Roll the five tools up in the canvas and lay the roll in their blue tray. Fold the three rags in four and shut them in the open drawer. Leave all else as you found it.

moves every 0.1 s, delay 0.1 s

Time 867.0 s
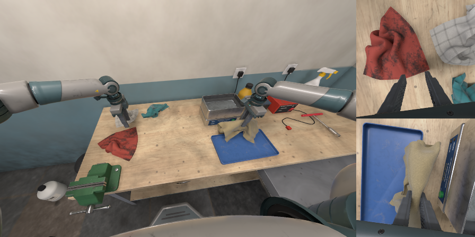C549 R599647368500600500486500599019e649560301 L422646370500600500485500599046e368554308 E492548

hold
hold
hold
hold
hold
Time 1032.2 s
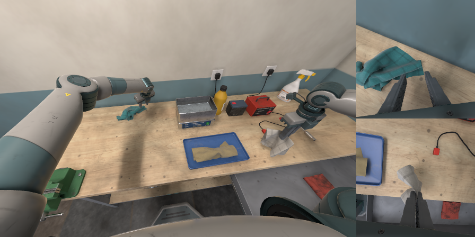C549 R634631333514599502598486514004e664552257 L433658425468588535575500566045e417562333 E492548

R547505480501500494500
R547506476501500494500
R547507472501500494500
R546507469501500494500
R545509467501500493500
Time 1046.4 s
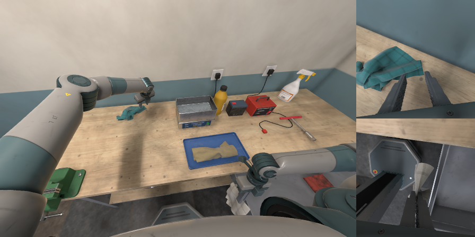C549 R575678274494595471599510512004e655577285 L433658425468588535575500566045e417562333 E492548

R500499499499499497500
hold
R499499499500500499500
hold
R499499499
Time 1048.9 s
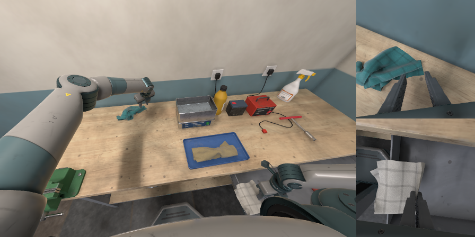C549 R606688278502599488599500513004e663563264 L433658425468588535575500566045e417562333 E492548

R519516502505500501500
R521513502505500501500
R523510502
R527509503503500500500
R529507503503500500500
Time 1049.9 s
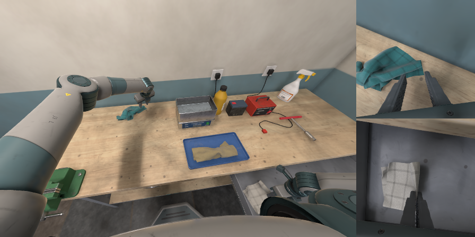C549 R628698281501600499599500513004e664558258 L433658425468588535575500566045e417562333 E492548

hold
hold
R500499499
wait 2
R505500500
R512501501500500501500
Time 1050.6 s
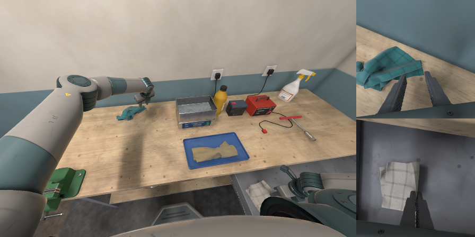C549 R632699282500600500599500513004e665557257 L433658425468588535575500566045e417562333 E492548

R519502502
R523503502500500502500
R527504503500500502500
R529504503500500502500
R530504503500500502500
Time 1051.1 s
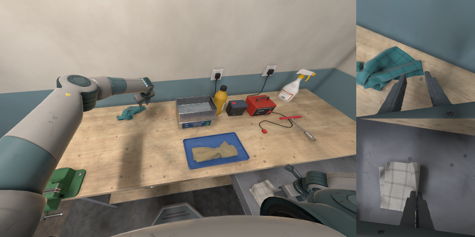C549 R639701283498600500599502513004e665556256 L433658425468588535575500566045e417562333 E492548

R531504503500500502500
R531504504500500503500
R529504503499500504500
R527504503499500505500
R525504503499500506500
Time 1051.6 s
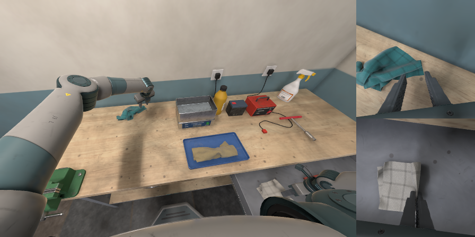C549 R652703284494600499599506513004e665555256 L433658425468588535575500566045e417562333 E492548

R524504502499500507500
R522503502499500508500
R520503502499500509500
R520504502499500511500
R521504503499500514500
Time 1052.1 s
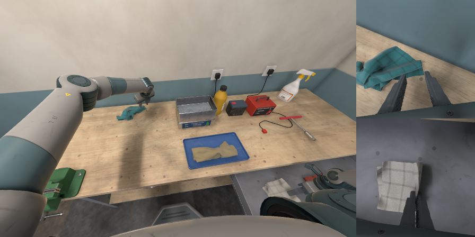C549 R663705285484599497598517513004e664559258 L433658425468588535575500566045e417562333 E492548

R519503504499500513500
R514502504500500511500
R508501503500500508500
R506500502500500506500
R505500502500499506500
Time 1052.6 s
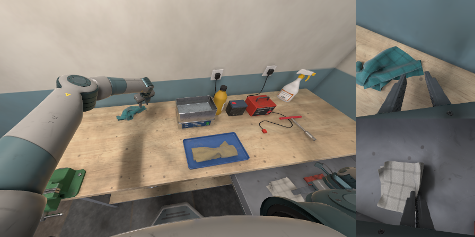C549 R670707287467594495593533512004e662567264 L433658425468588535575500566045e416562333 E492548

R506500501499500506500e496521503
R507502501499500508500e494529501
R510502500498500510500e492542499
R512503499498500513500e486556502
R512503499498500513500e480566505
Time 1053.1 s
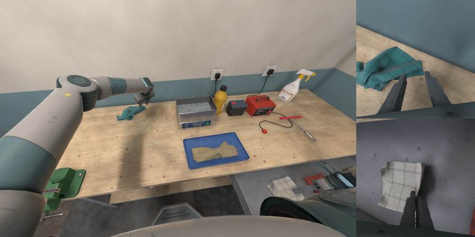C549 R673707288458590494590543513004e661576266 L433658425468588535575500566045e417562333 E492548

R508502498499501511500
R503500498499501507500
R500499498
hold
hold
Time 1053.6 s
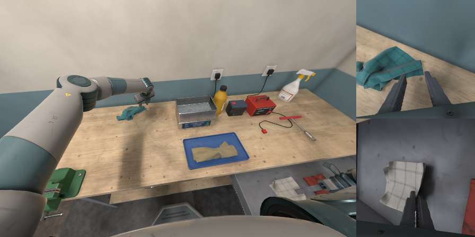C549 R676709288445583493582556511004e654596267 L433658425468588535575500566045e416562333 E492548

hold
hold
hold
R497498499500500500507
R496497498500500500514
R494496498
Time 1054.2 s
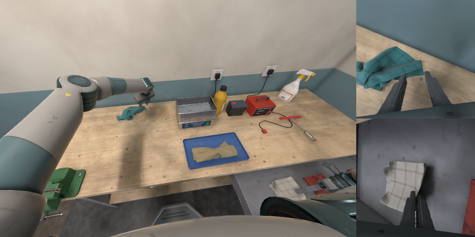C549 R676709288445583492582556511017e654596268 L433658425468588535575500566045e417562333 E492548

R494496498500500500508
R494495498e504492495
R495494498e504494494
R499492499
R503489500
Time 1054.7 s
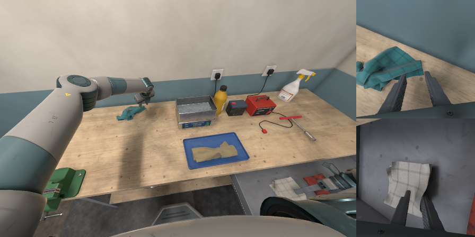C549 R674707287445583492582556511026e656591266 L433658425468588535575500566045e416562333 E492548

R509485501501500500500
R513481501501500500504e500499498
R514478501e501498497
R513476500500500500504e502496496
R509475500500500499500e506486495
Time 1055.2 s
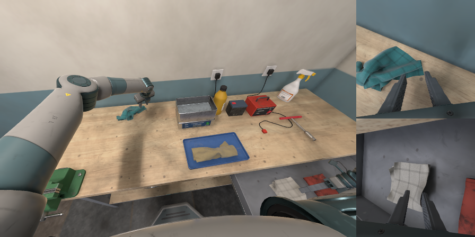C549 R679701288445583493582556511032e658589264 L433658425468588535575500566045e416562333 E492548

R505475500500500498505e508474493
R501474501501500494500
R498474501502500489504
R496472502502499484500
R494471502503500480505
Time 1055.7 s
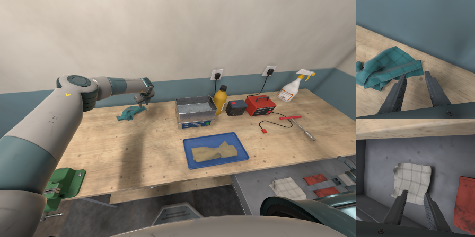C549 R681691289452587494587549512041e662574261 L432658425468588535575500566045e416562333 E492548

R493471502503500478500
R493472502503500478504
R494476501503500480500e494444503
R495480502503500484500e494459501
R497487501502500490500e497479499
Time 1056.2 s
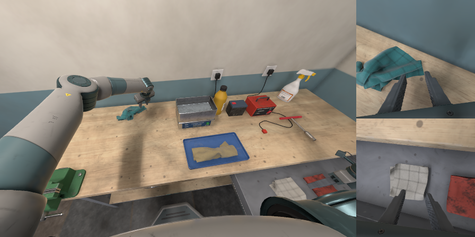C549 R679680290481598497597520513050e662541265 L433658425468588535575500566045e417562333 E492548

hold
R499497499
hold
hold
hold
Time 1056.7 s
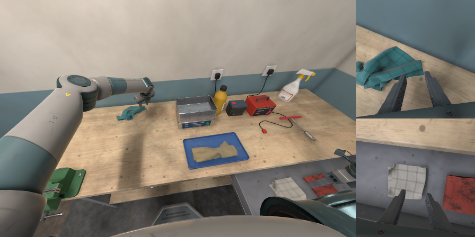C549 R678678291487599498598513513050e661535264 L433658425468588535575500566045e416562333 E492548

L498503498501500501500
L498506498502501501500
L498511497504502503500
R499499499 L498513498505502503500
L497515497505502504500
L498515498504502503500
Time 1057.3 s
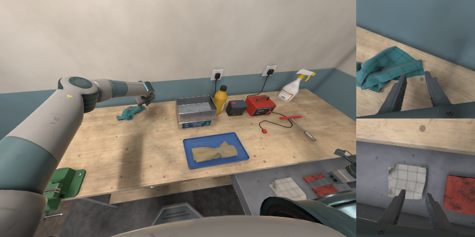C549 R678678291487599498598514513050e661535264 L432662425466585539576500565045e416564333 E492548

L497514498503502502500
L496513499502501501500
L494511502
L492510505
L492508508
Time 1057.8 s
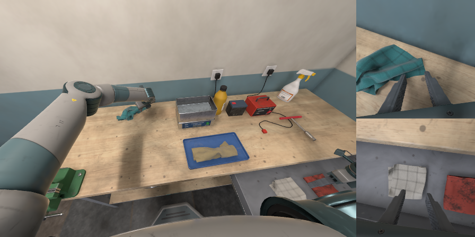C549 R678678291487599498598514513050e661535264 L431668425465583543577500564045e417568332 E492548

L492507508
L494505506
L495502505
L496501502
hold
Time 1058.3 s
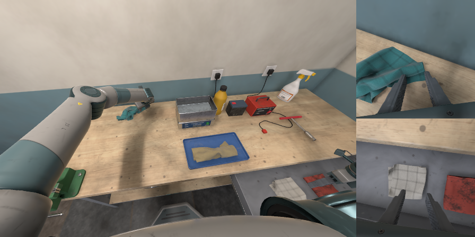C549 R678678291487599498598514513050e661535264 L428670429465583543577500564045e419572332 E492548

hold
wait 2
L499500498
L499502498
L499503498
L500504499
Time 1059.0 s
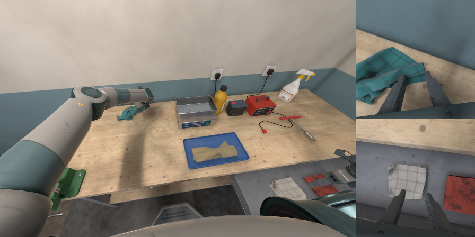C549 R678678291487599498598514513050e661535264 L428671429465583543577500564045e419573332 E492548

L500504498
L500504498500500500495
hold
L499503499
hold
L499503499500500500495
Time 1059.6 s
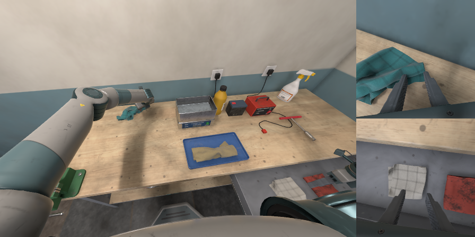C549 R678678291487599498598514513050e661535265 L428671429464583543577500564040e420574333 E492548

hold
L500503498500500500495
hold
L500502498500500499496
hold
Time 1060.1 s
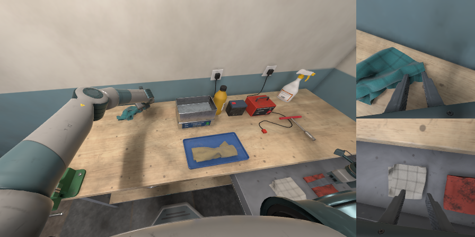C549 R678678291487599498598514513050e661535265 L428671429464583543577500564031e420574333 E492548

L499503498500500499494
hold
L499503498499500499496
hold
L500502498499500500494
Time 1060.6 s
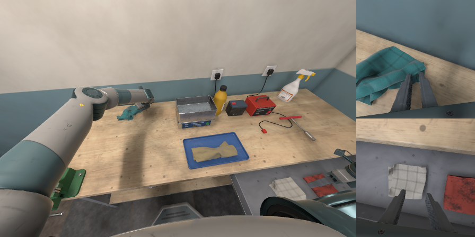C549 R678678291487599498598514513050e661535265 L428671429464583544577500564017e420573333 E492548

L500503498500500500500
L500503498500500500497
hold
L500502498500500499495
hold
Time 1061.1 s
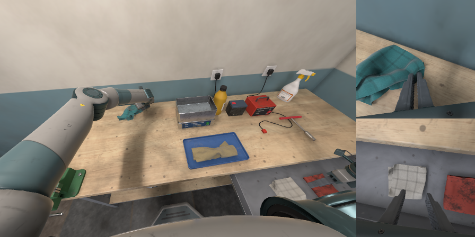C549 R678678291487599498598514513050e661535265 L428671429464583543577500564008e420574333 E492548

L500503498
hold
hold
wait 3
R498484505501500498500e498489498 L501493495499499499500
R497469511501500496500e495475496 L502482492
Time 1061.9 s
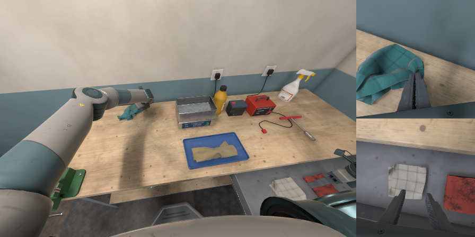C549 R678678291487599498598514513050e661535265 L428671429464583544577500564003e420573333 E492548

R497450517501500494500e490458497 L502469489499498499500
R496441519501500493500 L501459486499498499500
R496437522501500492500 L503454483499497499500
R495439525501500493500 L503452482499497499500
R494448527501499495500e479460514 L504454482498496499500
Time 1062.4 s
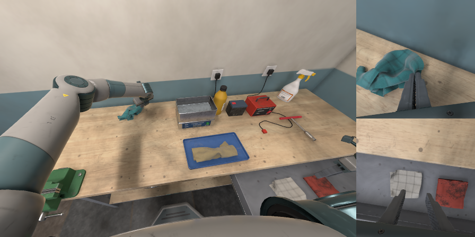C549 R677658299496600499599504513050e657518264 L429658424464583542575499566003e414562332 E492548

R493458528501500497500 L502455481498496499500
R488469528 L502457478498495499500
R481475528 L500457475498493498500
R471479529 L499458472497492498500
R461481529 L498458470497490497500
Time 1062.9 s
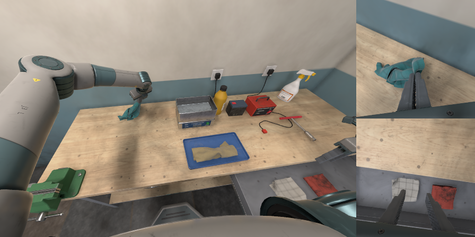C549 R674643309500600500599500513050e649504269 L430641417463585538572500570003e407547330 E492548

R452482529e476480533 L496459467497489497500
R445484529e472479536 L496459466497489496500
R440486529e473482534 L495460465497488496500
R437488528e476486528 L495461465496488496500
R437489526e477489527 L495463464496488496500
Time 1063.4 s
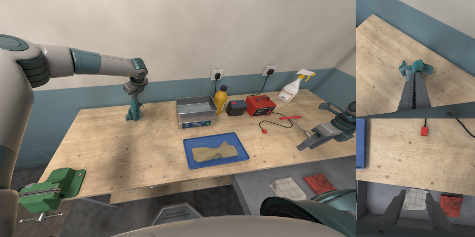C549 R653636323500600500599500513050e639495282 L430623403462588529559499580003e400534326 E492548

R437491524e476491527 L496464465496488496500
R439494522e480495525 L495467467497489497500
R440496521e486500521 L495469469498489497500
R441498519501499501500e491504518 L495471470498490497500
R440499517501498501500e493506518 L496472471498491497500
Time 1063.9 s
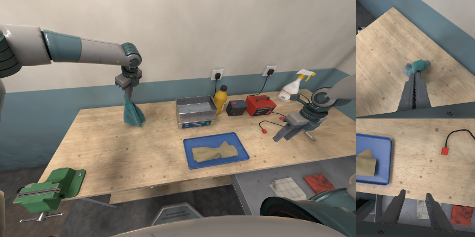C549 R628633334501600500599499513050e629490293 L428609389463591520546499589003e394524320 E492548

R438499516502498501500e493508519 L495473470498491497500
R435500515502497501500e493510520 L495473471498491497500
R432500515503497501500e494513522 L494474470499490497500
R430501514504496501500e496518523 L494475471499491497500
R430501513504495502500e499522523 L494475471499491497500
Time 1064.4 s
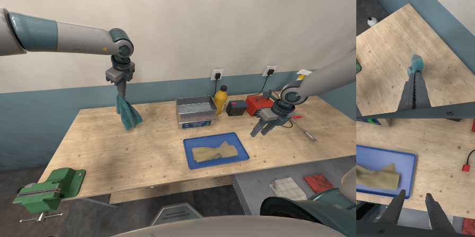C549 R601634341500600502598499517050e624492301 L426598378465593513534499594002e388517314 E492548

R430502512504495502500e502528525 L494476472498491497500
R432502511504495502500e503533526 L494477473498491497500
R434502510505495502500e502537528 L495478474499491497500
R438501510505495502500e494532529 L495480475499492498500
R441501509505495502500e482522531 L495481477499493498500
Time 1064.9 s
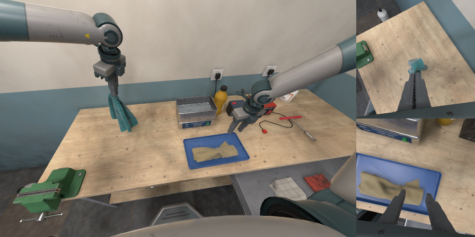C549 R576635346499600507597499524050e624503312 L424590368467594508523499597002e383511307 E492548

R446501508504496502500e480520530 L495484479499494498500
R452501506503496502500e477518528 L495485481499494498500
R460501505502497502500e480513523 L496488484499495498500
R468501504502498501500e479506519 L497489487499496499500
R480500502502499501500e485503512 L499493491
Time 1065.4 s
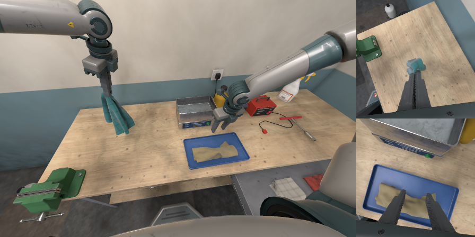C549 R555635350497599512595499530050e616510323 L423583360469595505514500599002e379507302 E492548

hold
hold
hold
hold
hold
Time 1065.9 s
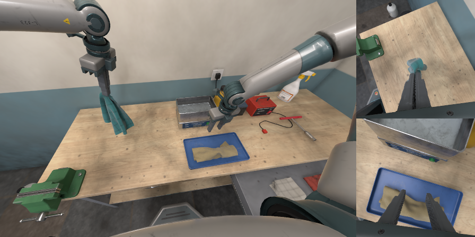C549 R549635351496599514595500531050e613511326 L423581358470595503512500599002e378506301 E492548

L499499499
hold
L499499499
hold
hold
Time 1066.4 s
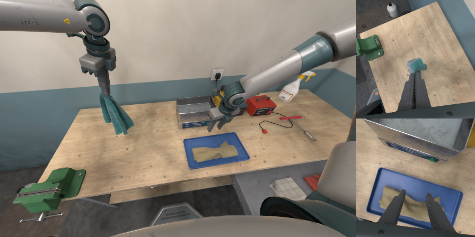C549 R549635351496599514595500531050e613511326 L422581358470595503513500599002e378506301 E492548

hold
hold
hold
hold
hold
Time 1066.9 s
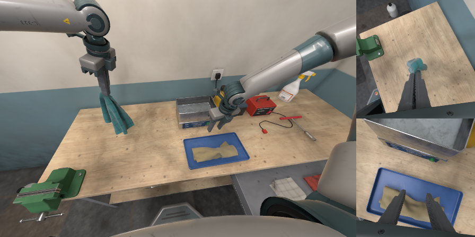C549 R549635351496599514595500531050e613511326 L422581358470595503513500599002e378506301 E492548

hold
hold
hold
hold
hold
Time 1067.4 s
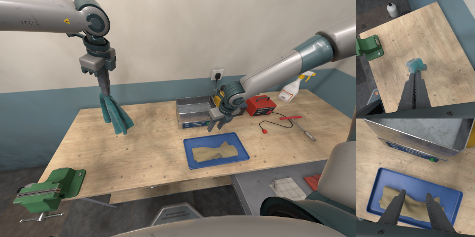C549 R549635351496599514595500531050e613511326 L422581358470595503513500599002e378506301 E492548

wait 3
R501499499
R503498500
R506497502501501500500
R510495504
R514493505502502500500
R518491506503502500500e511494489
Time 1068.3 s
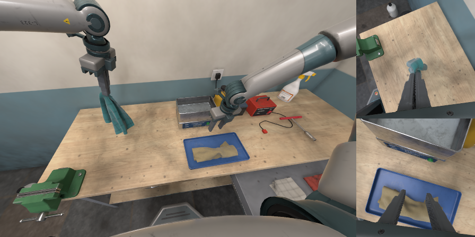C549 R551635352496599514595500530050e614511325 L422582358470595503513500599002e378506301 E492548

R521490507503503500500
R525489508503503499500
R527488509504504500500
R531487508504504500500e521495478
R533486508504504500500e523495475
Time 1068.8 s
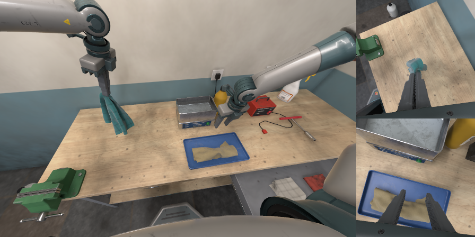C549 R560631355497598518597499526050e621508318 L422582358470595503513500599002e378507301 E492548

R535486507504505500500e523495473
R536486506505505501500e526497470
R537487504505505501500
R538487503505505502500
R537489501504506502500
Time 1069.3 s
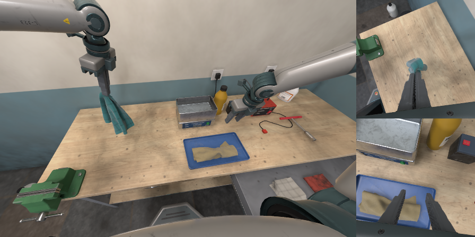C549 R575626358496597525598499520050e633507305 L422581358470595503513500599002e378506301 E492548

R536491500504506503500e529510465
R534493498504505503500e528513465
R531496496505504504500e529517463
R528498495505504505500
R523502494504503506500
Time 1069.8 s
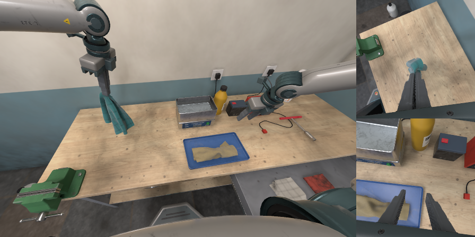C549 R588623359494595530599502513050e646512289 L422582358470595503513500599002e378506301 E492548

R519505493504502507500
R513508493504501508500e524536468
R507511494504501508500e522542472
R499513494504500509500e519546476
R492515495504498509500e517551479
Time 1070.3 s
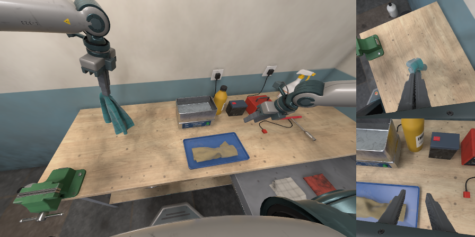C549 R597625357484591537599513510050e657526273 L422582359470595503513500599002e378507302 E492548

R484517496504496510500e513555485
R477518498504495510500e510559490
R469518500504493510500e507563495
R461517502505492510500
R453515504506490511500e499565505
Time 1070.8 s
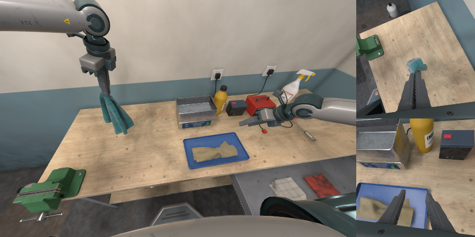C549 R591632356469586541595526516050e663546267 L422581359470595503513500599002e378507302 E492548

R447513505506489511500e495561511
R441509506506488510500e490560518
R435506506507486509500e486555525
R431503505507485509500e482553529
R427499505508484509500e479548533
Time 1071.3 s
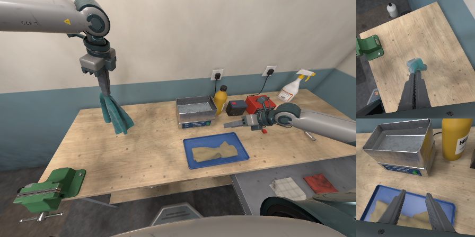C549 R569638359451577541586537533050e661571271 L422582359470595503513500599002e378507302 E492548

R425495504508483508500e476544537
R424491502509483507500e473538540
R424488500510482506500e470532543
R425486497510482505500e469526544
R426484495510481504500e467521546
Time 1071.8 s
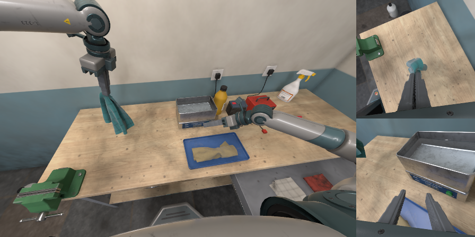C549 R542637361435567536573541555050e651589286 L422582358470595503513500599002e378506301 E492548

R428483492510481504500e466516546
R430482490511481503500e465511546
R434481488511482502500e465507544
R438481486511482501500e464502543
R442481484511483500500e465498541
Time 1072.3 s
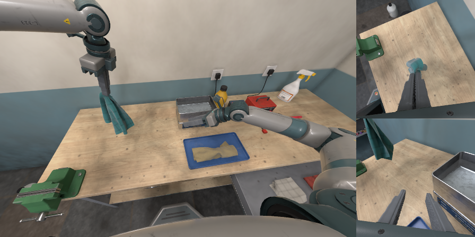C549 R509630358422558525550533580050e638595304 L422581358470595503513500599002e378506301 E492548

R446483483511483500500e465495539
R450484482510484500500e467492537
R455485482510485499500e468491534
R460487482509486499500e470489531
R464488482509487498500e471489528
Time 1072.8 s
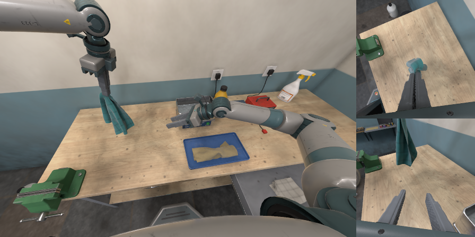C549 R489624353418555515532521592050e624593320 L422582358470595503513500599002e378507301 E492548

R469490483508488498500e474486525
R472491484508489498500e476486523
R476492485508490499500e477485520
R480493487507491499500
R483494488506492499500
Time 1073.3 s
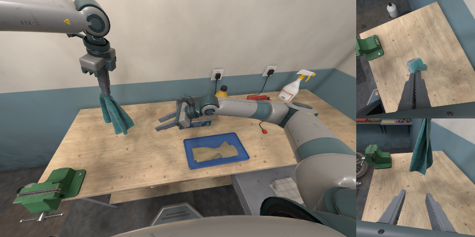C549 R475620346418556507515509599050e613588331 L422582358470595503513500599002e378506301 E492548

R487496490504494499500e485491511
R489497491504495499500
R493497494
R495498495502498499500
hold
